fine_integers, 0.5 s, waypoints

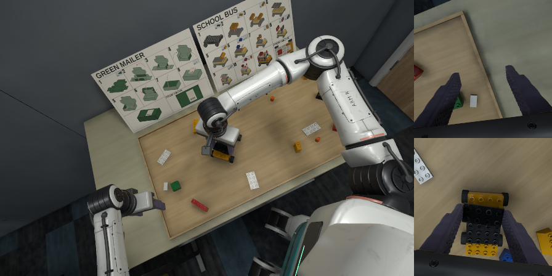R 452 -242 96, 0 0 -100, 100 1 0, 63. L 587 61 93, 0 0 -100, 78 63 0, 73. Base. Camera 270 -27 811, 32 -29 -90, -88 -43 -17
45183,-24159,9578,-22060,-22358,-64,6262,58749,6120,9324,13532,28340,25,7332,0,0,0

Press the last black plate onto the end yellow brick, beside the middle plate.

45421,-23206,9560,-21168,-23206,-60,5277,58743,6110,9352,13552,28336,9,7332,-2,-3,3
